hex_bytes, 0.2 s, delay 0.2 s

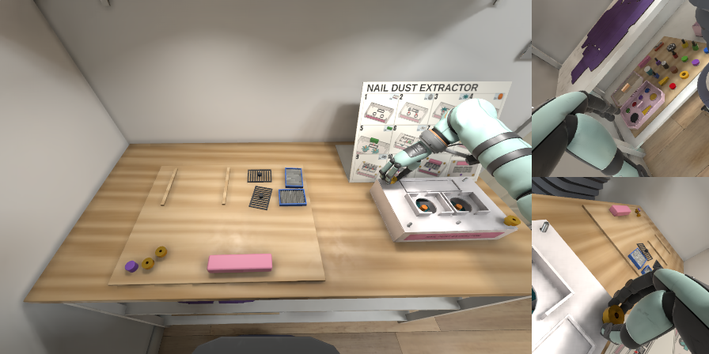R 360 431 370, -1 100 0, -99 -1 -13, 18, tips 13 23 104, 20 53 105, 5 54 105. L -331 841 -105, 0 100 0, 0 0 -100, 81, tips 13 10 103, 18 -89 104, 3 -89 105. Base. Head 0 38. Camera 1310, 0 75 66, 100 0 0

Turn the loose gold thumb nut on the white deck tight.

8007F98028007FECE0FA2800800800800800800800800800800800800800800800000800800800800800800800800800800800800800800
